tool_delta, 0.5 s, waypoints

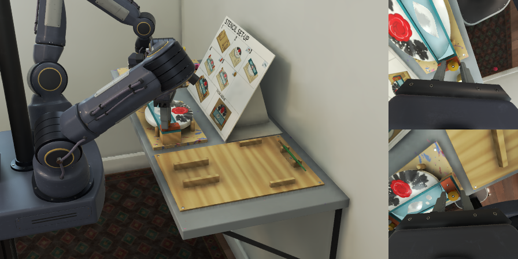R -93 762 1499, 0 100 0, -14 0 -99, 34. L -163 762 1733, 0 100 0, -97 0 23, 34. Base. Camera 838, -1 47 88, 100 1 0

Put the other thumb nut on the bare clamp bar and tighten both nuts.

R500500499500500440466 L500500500500500440466 B500500500
